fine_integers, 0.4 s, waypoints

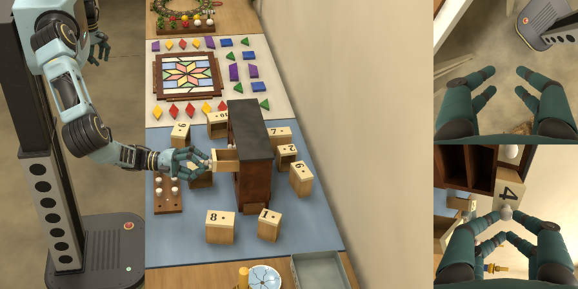R 445 -363 201, 95 -32 5, 2 23 97, 15, tips 18 -15 130, 19 16 131, -19 6 128, -19 -5 128. L 90 423 136, 7 -7 -99, -72 -70 0, 30, tips 19 23 131, 19 -23 131, -19 -23 131, -19 23 131. Base. Camera 345 -1480 1215, 10 76 -64, 99 -13 0
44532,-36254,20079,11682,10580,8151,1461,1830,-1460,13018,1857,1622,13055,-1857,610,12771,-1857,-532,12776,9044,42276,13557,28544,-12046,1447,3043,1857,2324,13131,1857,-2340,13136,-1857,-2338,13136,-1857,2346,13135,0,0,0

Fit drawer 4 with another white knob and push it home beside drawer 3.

46655,-36185,19768,11680,10580,8161,0,1836,-273,12532,1857,-300,12244,-1857,-392,12270,-1857,398,12276,9052,42191,13593,28542,-12045,1444,3064,1857,2313,13103,1857,-2373,13143,-1857,-2372,13143,-1857,2379,13143,0,0,0
